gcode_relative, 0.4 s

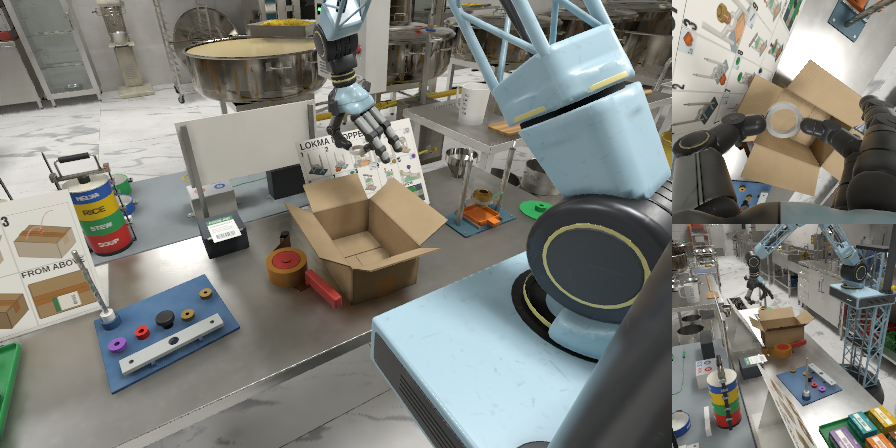R 729 -74 1078, -8 -18 -98, -90 -40 14, 42, tips 0 -34 158, 30 104 171, 0 31 161, -30 104 172. Camera -86 406 1470, 74 -37 -56, -46 -89 -3

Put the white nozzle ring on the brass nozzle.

G91 G1 X-19.3 Y-111.4 Z0.1 A-0.1 B0.0 C-2.5 S26.5
M100 (index) 0.0 0.5 0.4
M100 (ring) 0.0 1.0 0.0
